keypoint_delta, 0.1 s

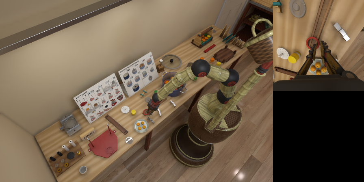R 126 1385 736, -15 99 7, 87 17 -47, 16. Base. Camera 1435, 0 82 57, 100 0 0

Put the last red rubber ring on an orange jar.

R500503501 B500500500
